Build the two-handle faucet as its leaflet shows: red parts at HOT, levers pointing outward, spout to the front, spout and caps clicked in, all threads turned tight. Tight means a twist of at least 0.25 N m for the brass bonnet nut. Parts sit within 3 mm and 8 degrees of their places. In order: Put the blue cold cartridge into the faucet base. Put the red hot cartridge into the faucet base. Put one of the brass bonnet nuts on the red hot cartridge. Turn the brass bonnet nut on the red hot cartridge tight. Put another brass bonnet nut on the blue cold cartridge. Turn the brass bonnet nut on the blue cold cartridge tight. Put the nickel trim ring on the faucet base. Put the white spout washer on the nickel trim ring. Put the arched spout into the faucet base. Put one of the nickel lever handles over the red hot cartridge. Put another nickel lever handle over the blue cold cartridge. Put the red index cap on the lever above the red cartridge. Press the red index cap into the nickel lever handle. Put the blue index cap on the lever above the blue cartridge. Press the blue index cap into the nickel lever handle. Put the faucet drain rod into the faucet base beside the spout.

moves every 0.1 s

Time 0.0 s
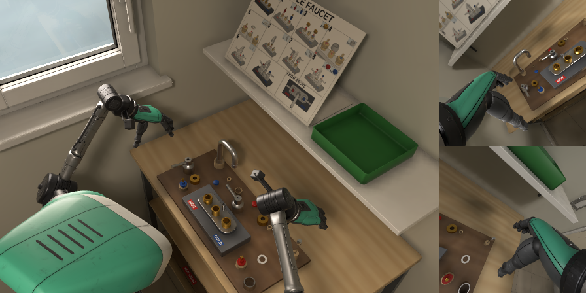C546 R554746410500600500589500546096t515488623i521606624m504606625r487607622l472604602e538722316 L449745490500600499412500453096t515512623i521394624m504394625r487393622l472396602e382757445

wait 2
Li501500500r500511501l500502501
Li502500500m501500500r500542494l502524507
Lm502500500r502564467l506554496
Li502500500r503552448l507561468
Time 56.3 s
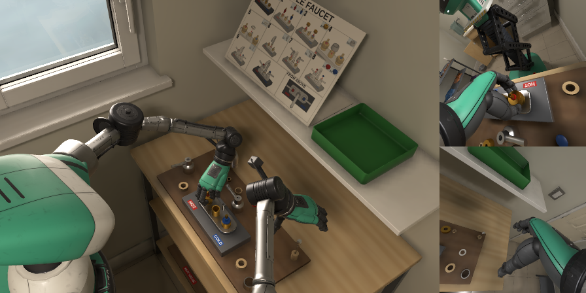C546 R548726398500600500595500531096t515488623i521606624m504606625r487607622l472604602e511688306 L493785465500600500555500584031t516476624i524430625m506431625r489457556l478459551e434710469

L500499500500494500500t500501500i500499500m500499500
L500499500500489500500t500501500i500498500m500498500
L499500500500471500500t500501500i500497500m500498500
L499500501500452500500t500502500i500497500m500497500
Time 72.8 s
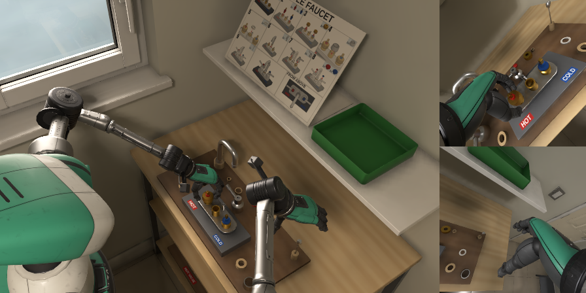C546 R548726398500600500595500531096t515488623i521606624m504606625r487607622l472604602e511687306 L492785465500600499406500465041t515482625i524425625m507425626r490460566l479461559e392702475

L501499500501456500500e521504503
L501500501501447500500
L502499501501441500500
L500501500500439501500
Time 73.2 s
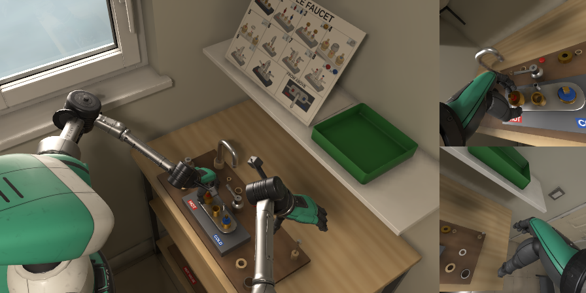C546 R548726398500600500595500531096t515488623i521606624m504606625r487607622l472604602e511687306 L492785466502600499456500410042t515482625i524425625m507425626r490460566l479461560e404705476

L500500499500438501500e557513493
L500500499500438502500
L501500499500439502500
L500502498500439502500
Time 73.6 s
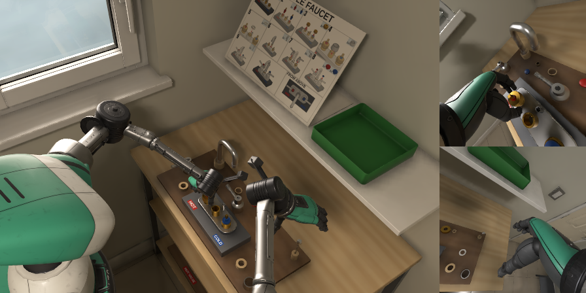C546 R548726398500600500595500531096t515488623i521606624m504606625r487607622l472604602e511688306 L493785465503600501540499408042t515482625i524425625m507425626r490460566l479461560e424711472

L499502498500453502500e530511487
L499501498500477502500
L500499500500494501500
hold
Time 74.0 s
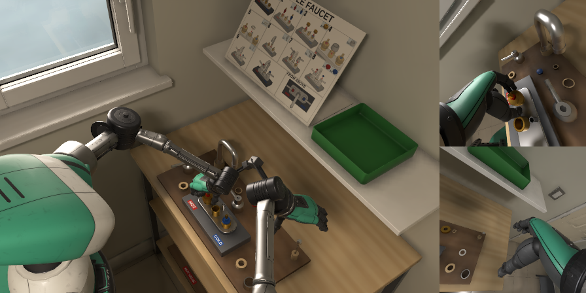C546 R548726398500600500595500531096t515488623i521606624m504606625r487607622l472604602e511687306 L493785465501600501566500425042t515482625i524425625m507425626r490460566l479461560e432714469

Lt500499500m500501500
Lt500494500i500505500m500506500
hold
Lt500495500i500505500m500506500
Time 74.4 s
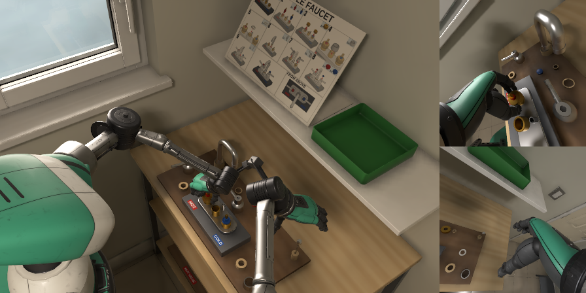C546 R548726399500600500595500531096t515488623i521606624m504606625r487607622l472604602e511688306 L493785465501600501566500425033t515477625i524429626m507429626r490460566l479461560e432714469

Lt500498500i500501500m500501500
Lt501493498i500503499m500504498l500500499
Lt501487497i499506499m500507498r500500497l501500497
Lt501482495i499509498m499509497
Lr500500497l501499497
L499500500500514500500i499509498m500509497r500500497l501499497
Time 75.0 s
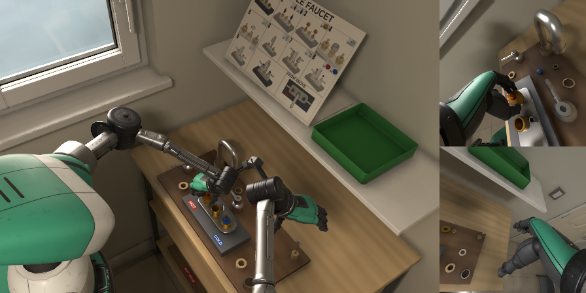C546 R548726398500600500595500531096t515488623i521606624m504606625r487607622l472604602e511688306 L493785465501600501566500425030t515475624i524429625m506430626r490460563l479461557e432714469

L499500500499536500500r500500497
L499500500499551500500r500500497l500500498
L499500500500556499500r500500497l500500498
L499500500500556499500e457484512
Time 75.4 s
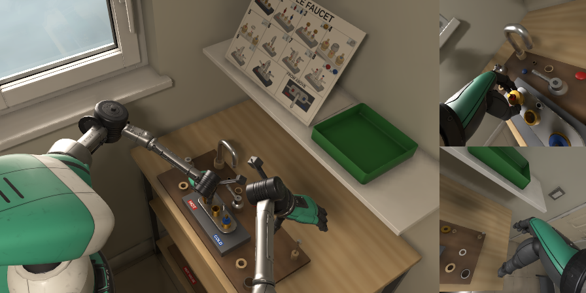C546 R548726398500600501595500531096t515488623i521606624m504606625r487607622l472604602e511688306 L492786465501600500510500400030t515475624i524430625m507430625r490460560l479460554e421711473

L499500500500557500500r500499498l500499498
L500500500500557500500
L499500500499557499500
L499500500499554499500r499499499l500499499
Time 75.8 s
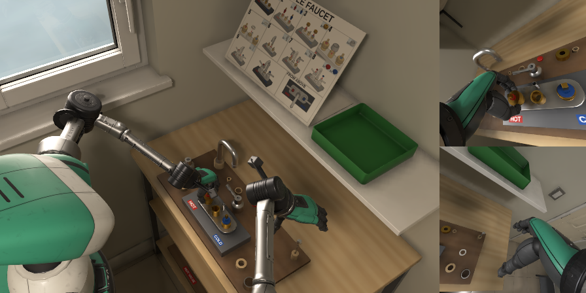C546 R548726399500600501595500531096t515488623i521606624m504606625r487607622l472604602e511688306 L492786466500600500435500424030t515475624i524430625m507430625r490459558l479459552e402705476

L499500499499549499500
L500500499499545499500
L500500499499539499500m499510497r500499499
L500499500499533499500
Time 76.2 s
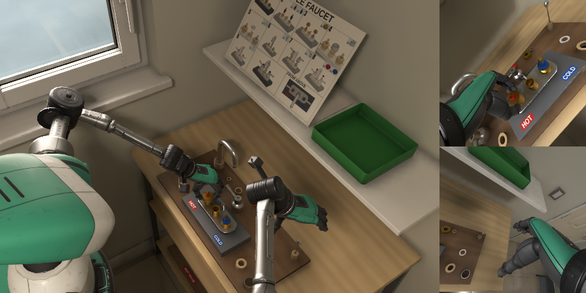C546 R548726399500600500595500531096t515488623i521606624m504606625r487607622l472604602e511688306 L492786466500600499402500480030t514475624i524430625m506430625r490458557l478459551e392702475

L500500500500531499500
L500500500500530500500
L500500500500531500500
L500500500500531500500
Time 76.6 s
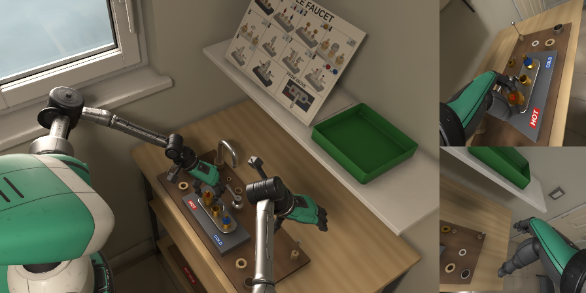C546 R548726398500600500595500531096t515488623i521606624m504606625r487607622l472604602e511687306 L492786466500600499402500518030t514475624i524430625m506430625r490458556l478459551e393702475

L500500500500532500500
L500500500500539500500
L500500500500548500500e535505502
L501500500500554500500
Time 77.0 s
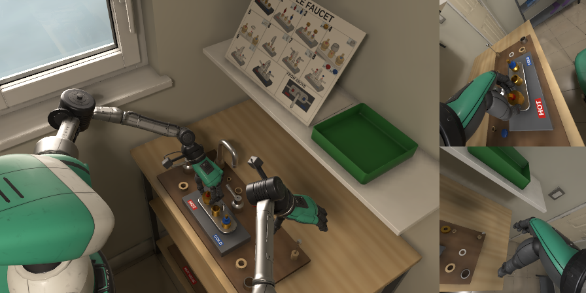C546 R548726398500600501595500531096t515488623i521606624m504606625r487607622l472604602e511688306 L492786466499600499430500571030t514475624i524430625m505430625r490458556l478459551e402704476

L501500499501556500500
L501500499500557500500
L500500499500557500500
L500500499501557500500e551505486
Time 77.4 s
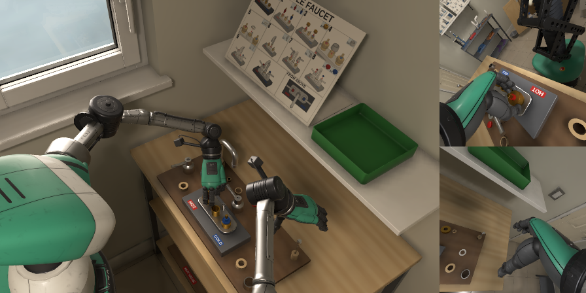C546 R548726399500600500595500531096t515488623i521606624m504606625r487607622l472604602e511688306 L493786465500600499502501600030t515476624i524430625m506431625r490458556l478459551e422708473

L500499499502556501500
L500499499502541501500
L500499500501519501500
L500499500m501507497r500499499
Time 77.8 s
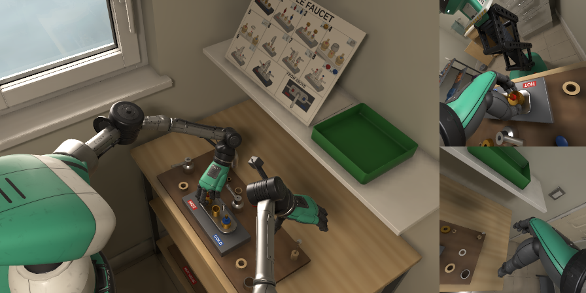C546 R549726399500600500595500531096t515488623i521606624m504606625r487607622l472604602e511688306 L493786465500600500555501583030t516476624i524430625m506432625r490458556l478459551e435709469

Lt499483496m501507498
Lt499486497i499506499m500505498
L500499500501499500500t500494499i500503499m500503499
L500499500500497500500t501500500i500499500m499500500r500501500
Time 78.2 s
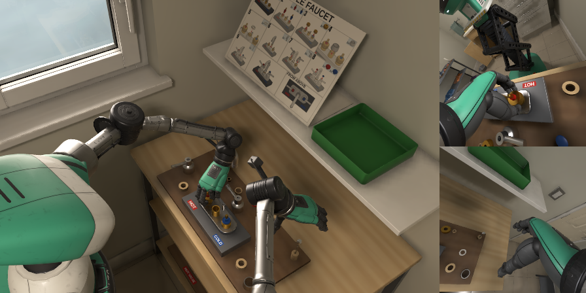C546 R548726399500600500595500531096t515488623i521606624m504606625r487607622l472604602e511688306 L493786465499600500555500584031t515476624i524430625m506431625r490457556l478459551e435709468

L500499500500495500500t501501500m500499500
L500498500500493500500t501502500i500498500
L500498500500477499500t501502500i500498500m500498500
L499499500500456499500t500504500i500496500m500496500e465496513
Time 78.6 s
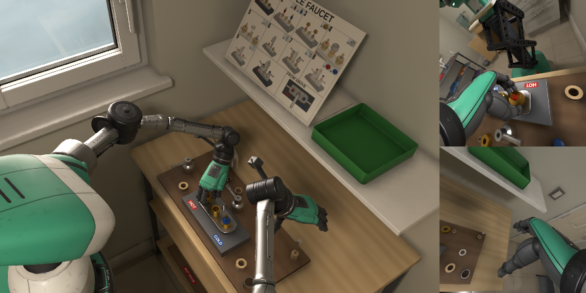C546 R548726398500600501595500531096t515488623i521606624m504606625r487607622l472604602e511688306 L493785465500600500541500591035t516479624i524428625m506429626r490458556l478459551e432709470

L498500502500443500500
L498499501499439500500t500502500i500498500m500497500r500500503l500501502
L498500501499438499500r500501504l500502505
L499499501500439499500r500501507l500501504
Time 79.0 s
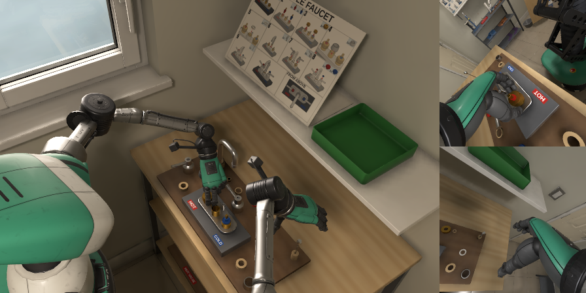C546 R548726399500600500595500531096t515488623i521606624m504606625r487607622l472604602e511687306 L493785466499600500460500592042t516482624i524425625m506425626r490458558l478460553e411706475

L499499500499445499500t499500500
L499499499499454499500r500501504l500500502
L498500499500459499500r500500502
L499500499500463499500r500500502
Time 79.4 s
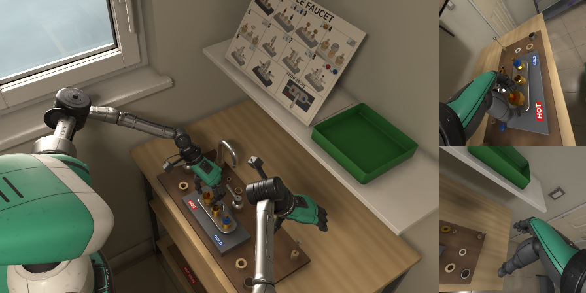C546 R548726398500600501595500531096t515488623i521606624m504606625r487607622l472604602e511687306 L492785466499600499414499551042t515482624i524425625m506425626r490460564l478460556e396703475

L500499499500467499500r500500502l501500502
L500499499499469500500
L500499498499470500500
L499500499500468500500l500500501
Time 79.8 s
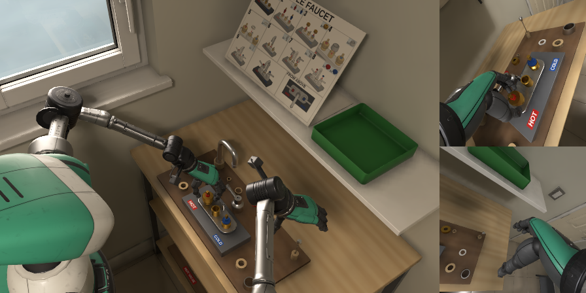C546 R548726398500600500595500531096t515488623i521606624m504606625r487607622l472604602e511687306 L492785466500600498400500500042t515482624i524425625m506425626r490460566l479460558e392702475

L500500499500465500500
L501499500500463500500l500501501
L501499500501460500500e516503503
L500500501501451500500
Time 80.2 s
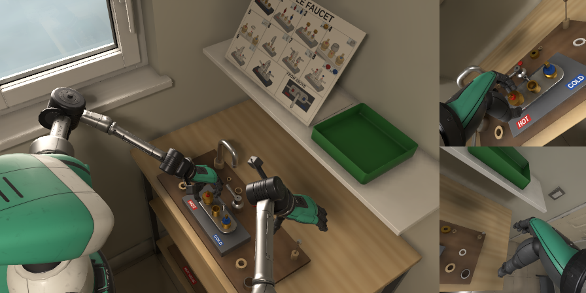C546 R548726398500600500595500531096t515488623i521606624m504606625r487607622l472604602e511687306 L492785465500600498413500451042t515482624i524425625m506425626r490460566l479461560e395703475

L501499501501443500500
L500500500500439501500
L501500499500438502500e557512495
L500500499500438502500
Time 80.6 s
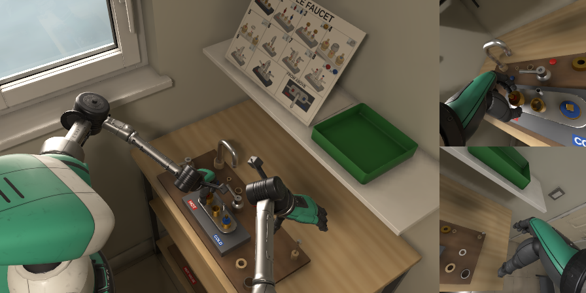C546 R548726398500600500595500531096t515488623i521606624m504606625r487607622l472604602e511688306 L492785465503600499478499402042t515482624i524425625m506425626r490460566l479461560e412707475

L501500499501439502500
L500502499500439502500e545514485
L500502498500446502500
L500500498500467502500
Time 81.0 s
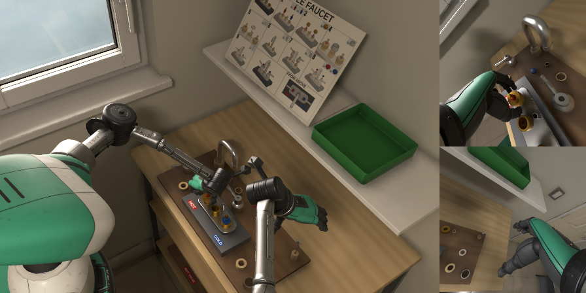C546 R548726398500600500595500531096t515488623i521606624m504606625r487607622l472604602e511687306 L493786465502600501558499418042t515482624i524425625m506425626r490460566l479461560e430713470

hold
L499500500
hold
hold
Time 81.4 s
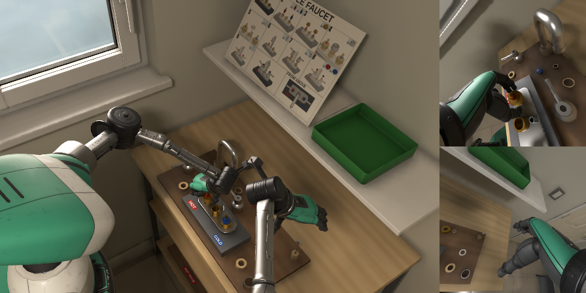C546 R548726398500600500595500531096t515488623i521606624m504606625r487607622l472604602e511688306 L492786465501600501566500425042t515482624i524425625m506425626r490460566l479461560e432714469

hold
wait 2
Lt500496500i500504500m500505500
Lt500495500i500505500m500506500
Lt500495500i500505500m500506500
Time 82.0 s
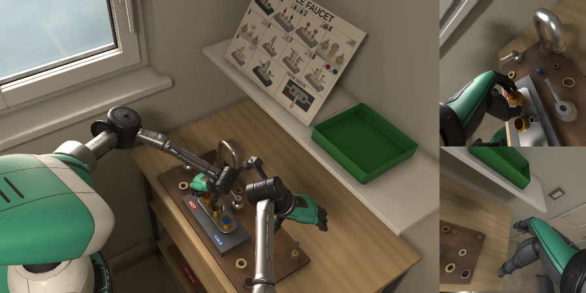C546 R548726398500600500595500531096t515488623i521606624m504606625r487607622l472604602e511688306 L492786465501600501566500425035t515478624i524428625m506429626r490460566l479461560e432714469

Lt500496500i500502500m500506500
Lt500496500i500499500m500500499
Lt501491498i499505499m500505498r500500499l500500499
Lt502477493i498513497m500512495r500500497l501500498
Lt503469489i498518495m500517493l501500497
L500500500500506500500t503470489m500517493r500500497
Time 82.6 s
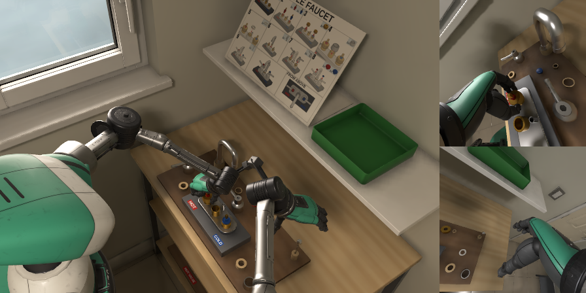C546 R548726398500600500595500531096t515488623i521606624m504606625r487607622l472604602e511688306 L493786465501600501566500425029t515475624i524430625m506431625r490460564l479461558e432714469

L500500500500526499500t503468488i498518495m499518493r500500497l501500497
L500499500500545499500r500500497
L500499500500554500500t504465486i497520494m499520492r500500497l500499498e467486513
L500500500500556500500r500500497l500500498
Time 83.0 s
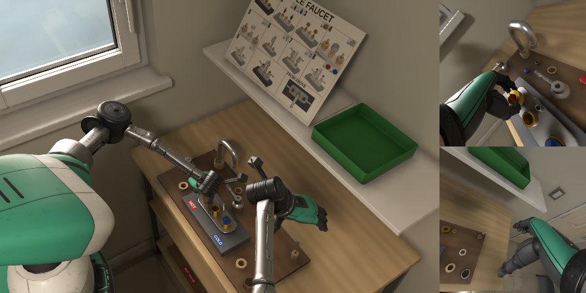C546 R548726398500600501595500531096t515488623i521606624m504606625r487607622l472604602e511688306 L492786465501600500519500402029t515474624i524430625m505431625r491460560l479461555e423710472

L500500500500556500500l500500498
L500500500500556499500i497519494r500499497l500499498
L500500500500556499500
L500500499500555499500
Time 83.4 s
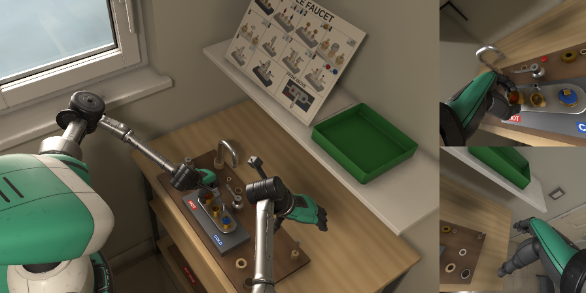C546 R548726399500600501595500531096t515488623i521606624m504606625r487607622l472604602e511688306 L492786466501600500442500418029t515475624i524431625m505432625r491459557l479460552e404705476

L500500499500552500500t504464485m500518493r499499499l500499499
L500500498499549500500
L500499499499542499500
L500499499499535499500m500519492r500498499l500499499
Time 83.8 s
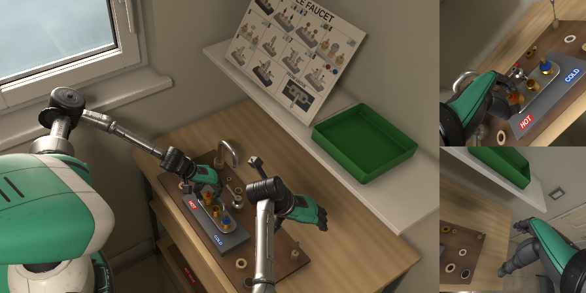C546 R548726399500600500595500531096t515488623i521606624m504606625r487607622l472604602e511688306 L492786466500600500403500474029t514474624i523430625m505431625r490459556l478459551e393702475

L500500499500531499500
L500500499500530499500
L500500500500530500500
L501500500500530500500
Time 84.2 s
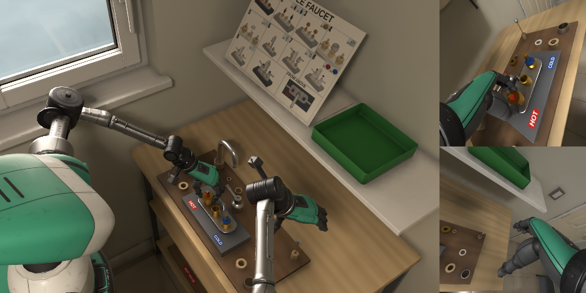C546 R548726399500600500595500531096t515488623i521606624m504606625r487607622l472604602e511688306 L492786466500600499401500512029t514474624i523430625m506431625r490457556l478458551e393702475

L501500500500530500500
L501500499500529500500e515501502
L500499499500525500500
L500500499500522500500
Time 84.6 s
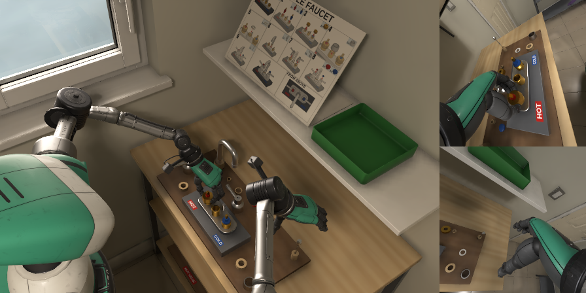C546 R548726399500600500595500531096t515488623i521606624m504606625r487607622l472604602e511688306 L493786466500600499414500551029t515475624i523431625m506432625r490457556l478458551e398703476

L500500499500521500500
L500500499500520500500
L500500499500520500500
L500500499500520500500
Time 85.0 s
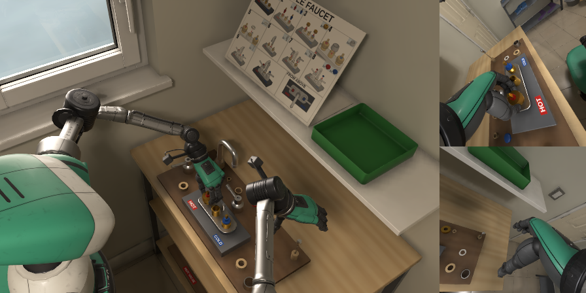C546 R548726399500600500595500531096t515488623i521606624m504606625r487607622l472604602e511688306 L493786466500600499435501576029t515475624i523431625m506432625r490457556l478458551e404704476

L500501499500521500500
L500501499500521500500
L500500499500520501500e520501498
L500500499501520501500
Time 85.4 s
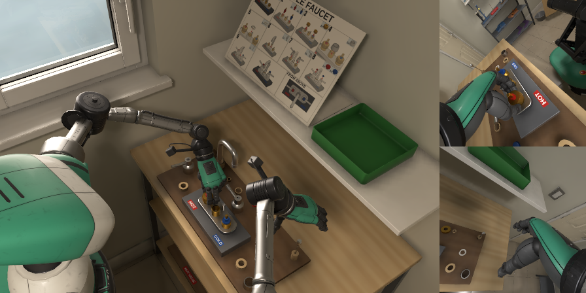C546 R548726399500600500595500531096t515488623i521606624m504606625r487607622l472604602e511688306 L493786465500600499460501592029t515475624i523431625m506432625r490457556l478458551e412706475

L500500499501521500500
L500500499500521500500
L500500499500520501500
L500500499500520501500t500464485m500517493
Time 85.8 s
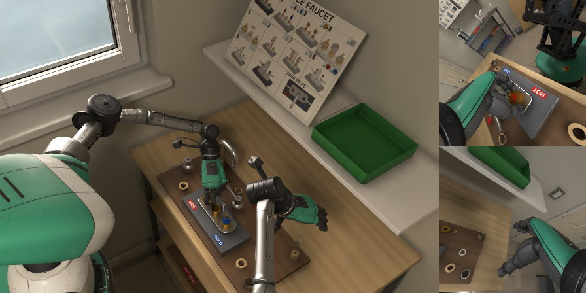C546 R548726399500600500595500531096t515488623i521606624m504606625r487607622l472604602e511687306 L493786465500600499488501599028t518475624i523430625m505433625r490457556l478458551e419707474

L499500499501521500500
L499500499501518500500
L499500499501513501500t497464485m500516494
L499500500500509501500
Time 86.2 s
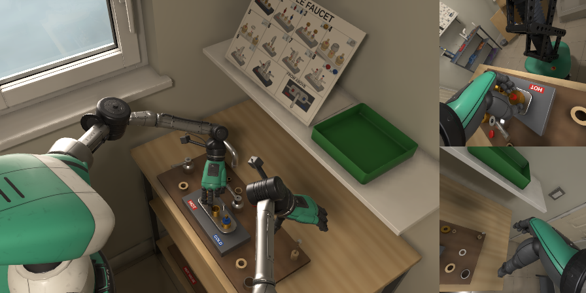C546 R548726399500600500595500531096t515488623i521606624m504606625r487607622l472604602e511687306 L493786465500600500512500599028t520475624i523430625m505434625r490457556l478458551e425708472

L498500500500507500500t495463485i499519494m500515494
L498500500500507500500
L499500500501508500500t494464485m501515494e507497498
L500499500500500500500
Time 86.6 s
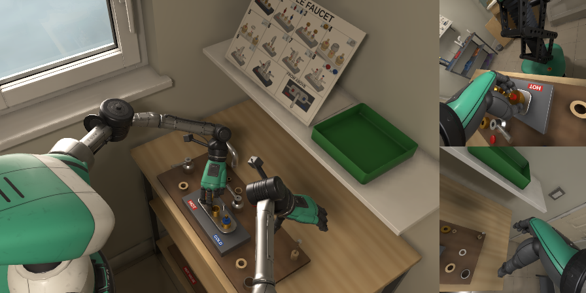C546 R548726399500600500595500531096t515488623i521606624m504606625r487607622l472604602e511687306 L493786465500600500521500598028t520475624i524430625m504434625r490457556l478458551e428708471

Lt493464485
hold
Lt493464484
hold
Lt497467487i498517495m500514494
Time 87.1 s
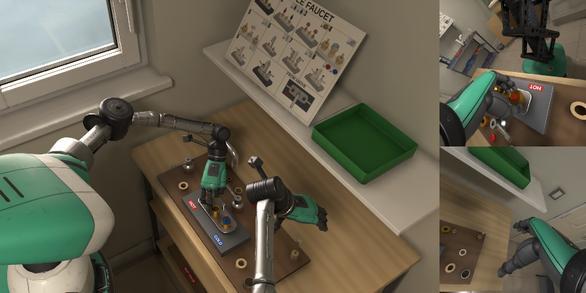C546 R548726399500600500595500531096t515488623i521606624m504606625r487607622l472604602e511687306 L493786465500600499518501598028t519475624i524430625m505433625r490457556l478458551e427708472

L499500499t496485496i499508498m500507498
Lt500501500i500499500m500500501
Lm500499500
L500499500t499501500i500498500m500498500
L500494500500500500500t499501500i500498500m500498499
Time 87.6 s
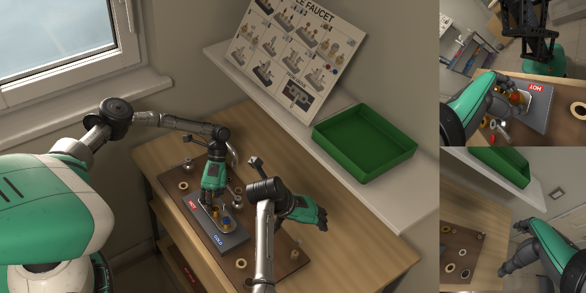C546 R548726398500600500595500531096t515488623i521606624m504606625r487607622l472604602e511687306 L493786465500600499518501598033t520478624i524429625m505432626r490457556l478458551e427708472

L500488500t499503500i500496500m500496500
L504484499500495500500t497506500i500494500m501493500r500502504l500502504
L509483497500488500500t497504500i499497500m501494500r500501504l500501503
L518487495500479500500t497502500i499500500r500502507l501502506
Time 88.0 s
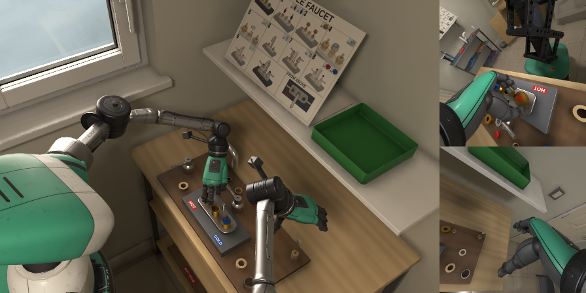C546 R548726398500600500595500531096t515488623i521606624m504606625r487607622l472604602e511687306 L495780465500600499511501599043t517483624i524423625m506425626r490458559l478459553e425706472

L526492493500472500500t498499500r500500504l500501502
L531498492500465500500r500500504l500500502
L532502492500461499500r500500502l500500502
L531504492500459499500r500500502
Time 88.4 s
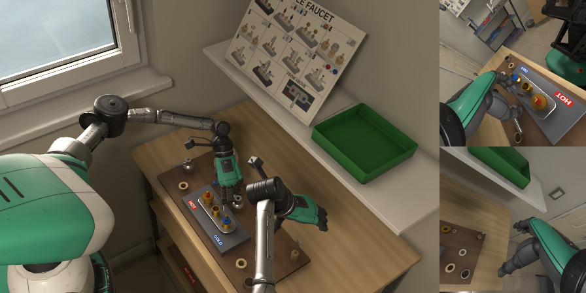C546 R548726398500600500595500531096t515488623i521606624m504606625r487607622l472604602e511687306 L507779462500600500465500594042t516482624i523425625m506424626r490459564l478460556e424706473

L529505492500458499500
L528506492500458499500r500501501l500500502e495494502
L528507492500458499500r500501501
L527507493500461499500r500501501l501500501
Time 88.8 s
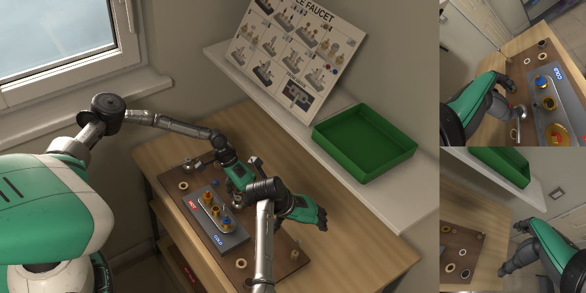C546 R548726399500600500595500531096t515488623i521606624m504606625r487607622l472604602e511687306 L519781459499600500418500558042t515482624i523425625m506424626r490460565l478460559e423705473

L524508493500465499500
L523508493501468499500
L523509492501470499500
L524509492500471499500
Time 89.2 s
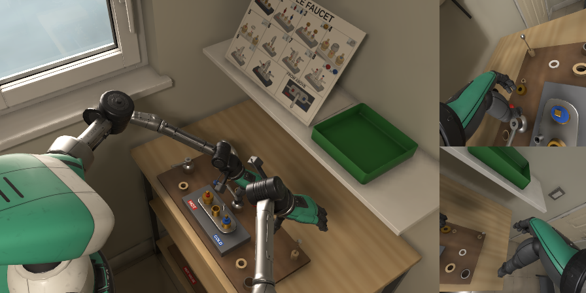C546 R548726399500600500595500531096t515488623i521606624m504606625r487607622l472604602e511687306 L528785456499600500401499514042t515482624i523425625m506424626r490460566l479460559e429702472

L524511493500473499500
L523514494501476499500
L517514496501483499500
L508513498501491500500
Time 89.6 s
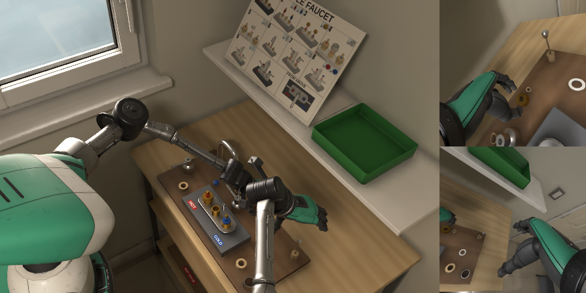C546 R548726398500600500595500531096t515488623i521606624m504606625r487607622l472604602e511687306 L537790453500600499402500481042t515482624i523425625m506424626r490460566l479460559e439705467

L502508500
hold
L500500500
hold
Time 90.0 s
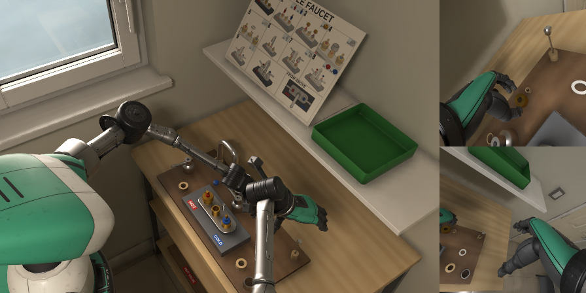C546 R548726399500600500595500531096t515488623i521606624m504606625r487607622l472604602e511687306 L538792453500600500402500478042t515482624i523425625m506424626r490460566l479460559e440706466

hold
L500501500500499499500i500499500
L499505500t500503500i500497500m500497500
L499511500
